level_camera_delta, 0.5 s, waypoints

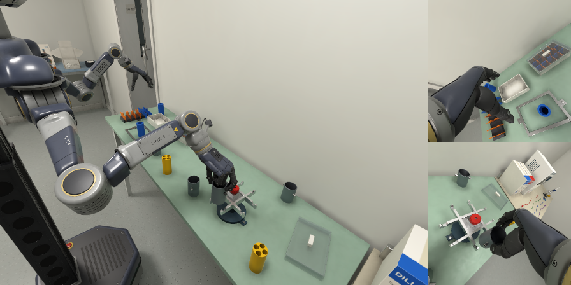R 45 467 514, 0 100 0, 93 0 -38, 45, tips 15 16 124, 24 76 126, 6 76 126, -10 43 56, -22 42 51. L -417 364 1220, 0 100 0, -78 0 -63, 96, tips 15 12 123, 21 -106 124, 4 -106 125, -13 -107 122, -28 -104 102. Base. Camera 657, 3 51 86, 100 -5 0

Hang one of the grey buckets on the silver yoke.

R499507501499502500485t501523496i499488498m500489497r500500500l501500501 L500500500 B500500500
